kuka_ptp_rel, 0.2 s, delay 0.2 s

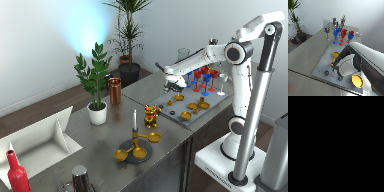R joints -11 8 121 -74 53 131, 639 -32 169, 45 7 -89, 13 -99 -1, 0, tips 21 56 175, 23 78 177, 9 62 103, -14 57 92, -30 56 83. Torso joints 585. Base. Camera -532 1072 1115, 67 -52 -53, -61 -79 0

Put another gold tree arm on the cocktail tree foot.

PTP_REL {A1 2.14, A2 2.96, A3 -0.52, A4 -2.42, A5 -2.89, A6 3.20}
GRIP(26.0)
SET_thumb({thumb_x 0.2, thumb_y -1.5, thumb_z 0.0})
